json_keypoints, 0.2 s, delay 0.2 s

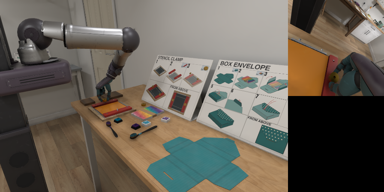R 368 213 44, 0 1 -100, -97 26 0, 11, tips 15 29 124, 15 65 125, 6 45 62, -10 43 56, -22 42 51. Base. Camera -23 -863 419, 50 80 -32, 83 -55 -8
{"arm": {"points": [367.7, 211.8, 163.8, 382.8, 208.6, 43.7, 352.3, 216.7, 43.8], "thumb": [15.1, 28.6, 124.1], "index": [15.3, 65.4, 125.1], "middle": [6.5, 44.8, 62.5], "ring": [-10.2, 42.7, 55.7], "little": [-21.9, 41.7, 51.0]}, "base": [0.0, 0.0, 0.000]}

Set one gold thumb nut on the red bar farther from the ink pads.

{"arm": {"points": [366.9, 212.3, 158.8, 376.5, 210.6, 38.8, 357.2, 215.7, 38.8], "thumb": [16.6, 42.4, 120.3], "index": [17.3, 51.5, 121.1], "middle": [6.5, 44.8, 62.4], "ring": [-10.3, 43.0, 55.3], "little": [-21.3, 41.2, 51.4]}, "base": [0.2, 0.1, 0.000]}
